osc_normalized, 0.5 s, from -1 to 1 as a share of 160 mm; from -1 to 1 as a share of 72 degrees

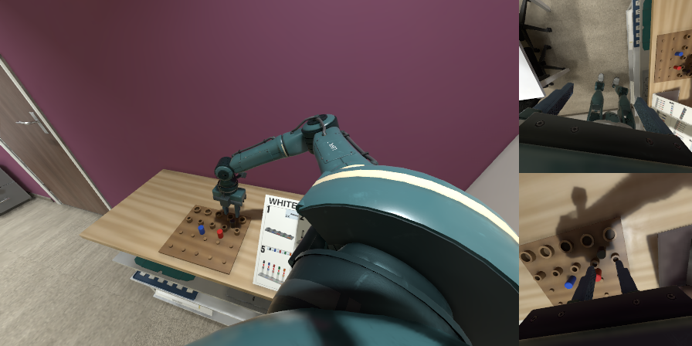R 449 -362 107, 0 0 -100, -94 -35 0, 36. L 393 140 443, 0 0 -100, 0 -100 0, 110. Base. Head -52 36. Camera 83 -69 630, 50 -64 -59, -79 -62 0

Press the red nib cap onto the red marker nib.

[0.083, 0.341, -0.228, 0.000, 0.000, 0.000, 0.34, 0.000, 0.000, 0.000, 0.000, 0.000, 0.000, -1.00, 0.000, 0.000, 0.000, 0.000, 0.000]
